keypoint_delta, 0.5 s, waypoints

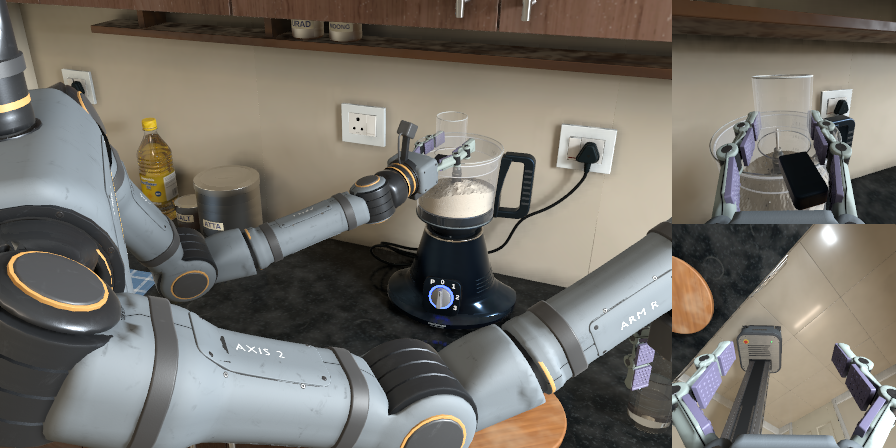R 338 509 528, 0 100 0, 32 0 -95, 106. L 202 433 1169, 68 -15 72, 73 0 -69, 55. Camera 801, -1 45 89, 100 3 0

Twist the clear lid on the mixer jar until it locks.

R500501500499500504502500495 L500515505498503497516503488
